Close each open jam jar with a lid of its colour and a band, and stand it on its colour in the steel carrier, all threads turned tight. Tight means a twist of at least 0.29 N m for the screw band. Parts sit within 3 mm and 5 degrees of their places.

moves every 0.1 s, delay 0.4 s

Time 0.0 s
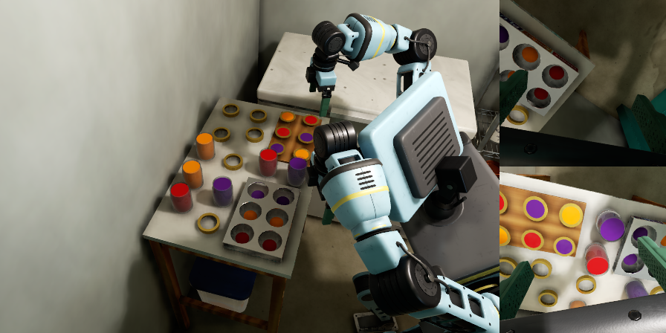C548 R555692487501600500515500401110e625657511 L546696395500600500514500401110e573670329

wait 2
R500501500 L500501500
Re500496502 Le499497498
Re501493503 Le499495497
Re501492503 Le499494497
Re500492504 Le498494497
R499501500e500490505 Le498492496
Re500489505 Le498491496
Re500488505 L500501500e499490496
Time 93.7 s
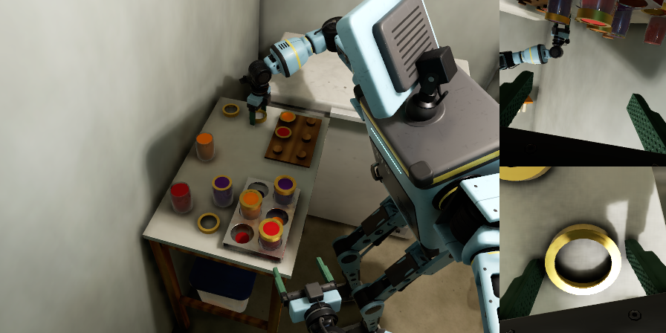C548 R512764554500600500549500587086e581682574 L531717363475520595403500475100e614681288

R500498499
R498487494500498500500
R495475485500495500500
R489471466500492500500
R484473448500489499500
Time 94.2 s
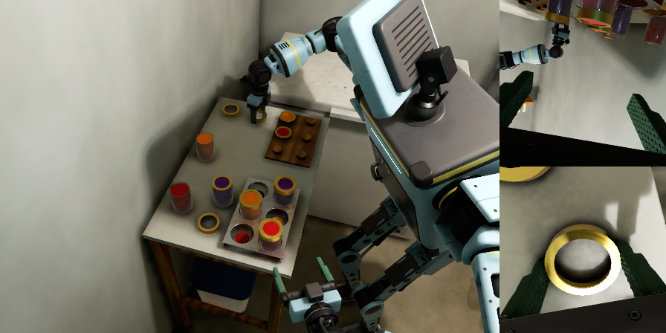C548 R512764554500600500550500587069e581682574 L531717363475520595403500475100e614682288

R481476439500488499500
R481479437500488500500e456489485
R481481436500488500500e453485479
R481482437499489500500
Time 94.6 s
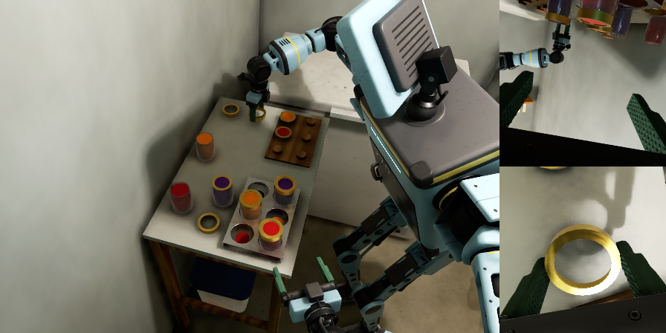C548 R510756547499600500544500590069e579682574 L531717363475520595403500475100e614681288

R481486436499488500500
R481486436499488500500
R481486435500488500500e455487460
R481488436500489500500e458488456
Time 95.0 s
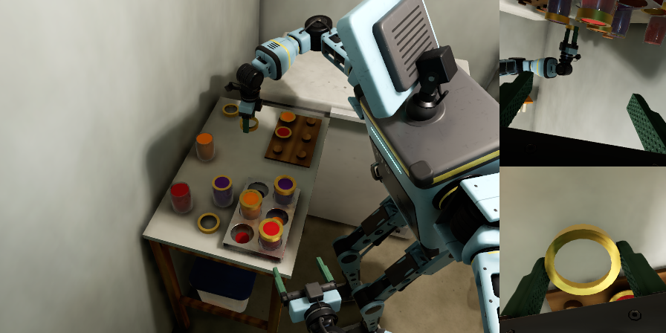C548 R502746520500600501526499596069e560677567 L531717363475520595403500475100e614681288

R481489436499489500500e463490454
R481490435499488500500e465492448
R481492436500488501500e469494445
R483497440500489501500e475498447
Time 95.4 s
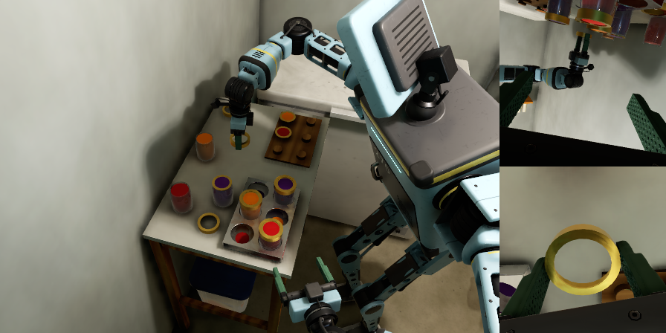C548 R494740492500600500508499600069e540672551 L531717363475520595403500475100e614681288

R486503452499491500500
R491509467499493500500
R495508485500496501500
R498503496
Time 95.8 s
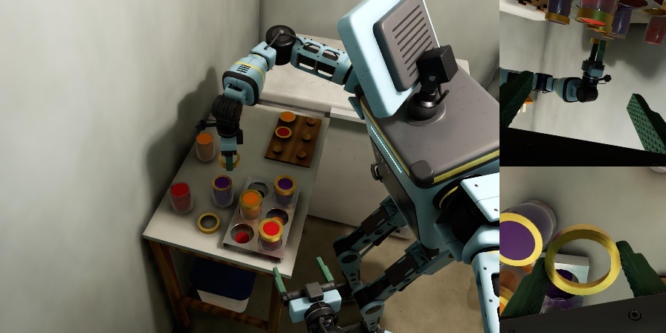C548 R486735464500600501491500600069e525668528 L531717363475520595403500475100e614681288

hold
hold
R500504500
R500508501
